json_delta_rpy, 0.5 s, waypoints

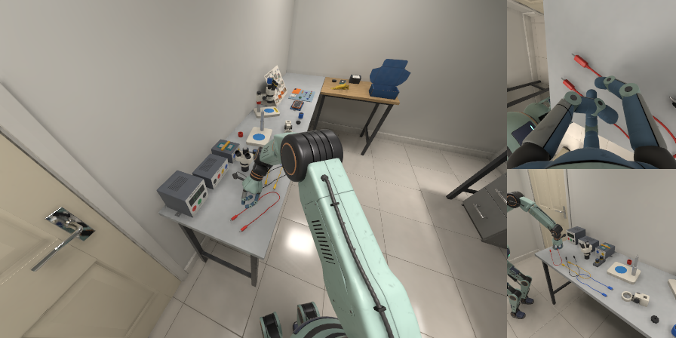R 505 134 821, -24 42 -87, 42 -76 -49, 22, tips 0 28 102, 12 7 147, -12 7 147. Base. Camera 54 192 1498, 70 -16 -70, -22 -98 0

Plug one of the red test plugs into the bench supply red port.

{"arm": {"position": {"x": -10.0, "y": 23.8, "z": -18.5}, "rotation": {"roll": 0.2, "pitch": -0.3, "yaw": -0.2}, "thumb": {"thumb_x": 0.0, "thumb_y": -0.1, "thumb_z": -0.8}, "index": {"index_x": -0.2, "index_y": -0.2, "index_z": -0.1}, "middle": {"middle_x": 0.2, "middle_y": -0.2, "middle_z": -0.1}}}
